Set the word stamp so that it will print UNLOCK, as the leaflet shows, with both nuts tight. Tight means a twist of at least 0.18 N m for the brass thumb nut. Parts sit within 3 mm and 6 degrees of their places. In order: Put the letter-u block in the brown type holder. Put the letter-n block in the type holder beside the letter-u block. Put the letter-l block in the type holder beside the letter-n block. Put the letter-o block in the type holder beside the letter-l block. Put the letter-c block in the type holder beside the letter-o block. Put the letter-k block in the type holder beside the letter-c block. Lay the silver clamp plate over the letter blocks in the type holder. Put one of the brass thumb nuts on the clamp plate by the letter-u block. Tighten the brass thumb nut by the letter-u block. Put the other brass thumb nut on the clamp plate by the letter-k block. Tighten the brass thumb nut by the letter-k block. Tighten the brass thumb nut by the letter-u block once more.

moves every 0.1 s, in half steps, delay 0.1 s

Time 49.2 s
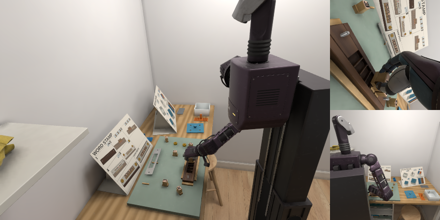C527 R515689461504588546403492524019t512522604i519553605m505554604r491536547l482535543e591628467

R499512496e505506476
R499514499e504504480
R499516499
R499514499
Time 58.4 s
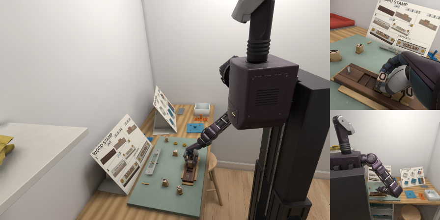C527 R514690456478588457404489527019t513522604i519554605m506553605r492535547l482535543e597616484

R499510499
hold
hold
R499500499
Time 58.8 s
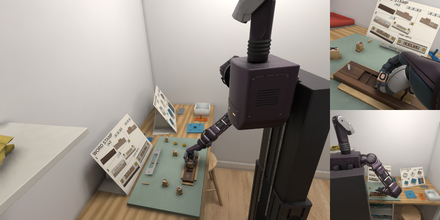C527 R514692456478588457404489527019t513522604i520554605m506553605r492535547l482535543e597617484

hold
hold
Rt501509498i500496499m499495499
Rt500501500i500499500m500499500
Rt500498500i500502500m500502500
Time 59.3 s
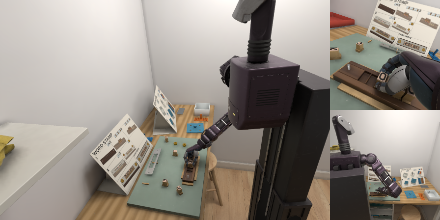C527 R514692456478588457404489527020t513521604i520554605m505553606r492535547l482535543e597617484

R499498499t500496500i500504500m500504500
R499492499t500491500i500511500m500513500r500500501l500500501
R499480499t500491500m500512500r500498503l501498502
R497464503499502499500t500495500m500508499r500499505l500498504
